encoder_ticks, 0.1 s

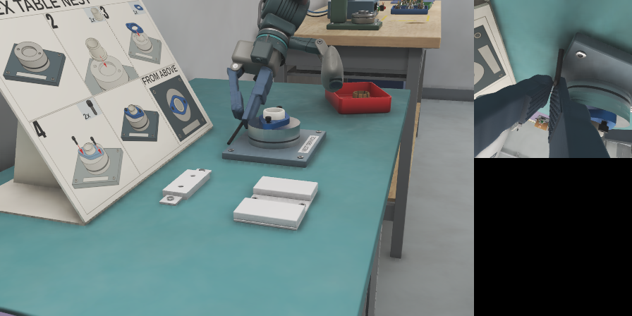R joints -1 69 75 -129 -63 29, 629 180 41, -20 69 -70, -91 -38 -13, 3. Torso joints 315. Camera 19 829 297, 65 -67 -35, -72 -69 -2
2040,2834,2905,585,1335,2377,3,315

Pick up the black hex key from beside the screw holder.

2039,2796,2925,577,1323,2394,0,315
